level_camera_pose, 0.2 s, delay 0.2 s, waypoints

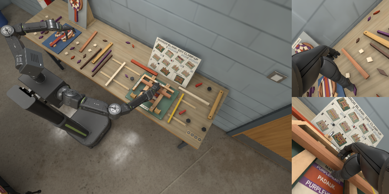R 79 1298 643, 17 95 26, 53 -30 79, 42, tips 13 12 104, 20 67 105, 6 67 105, -8 34 53, -18 34 48. L -673 1126 1088, 0 100 0, -56 0 -83, 81, tips 13 10 103, 18 -89 104, 3 -90 105, -11 -90 102, -24 -88 86. Base. Camera 1355, 0 92 39, 100 0 0
R520825411517595526553470579042t500500500i500500500m500500500r500500500l500500500 L332782522500600500444500417081t500500500i500500500m500500500r500500500l500500500 B500500500

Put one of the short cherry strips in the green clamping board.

R521823412528586543549449571046t500497500i500502500m500502500r500499502l501499502 L332781522500600500444500417081 B500500499
